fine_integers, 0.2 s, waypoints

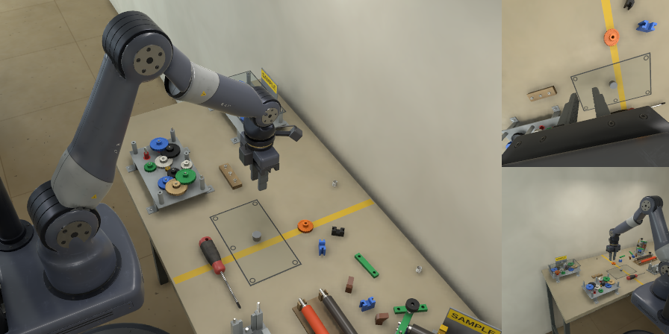R 503 49 940, -1 0 -100, 1 -100 0, 28. Base. Camera 78 -800 1907, 31 65 -70, 90 -44 -1
50343,4936,93980,-31405,-132,174,2810,0,0,0

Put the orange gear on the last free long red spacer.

53789,1027,92721,-31443,-125,97,2810,3,19,-1
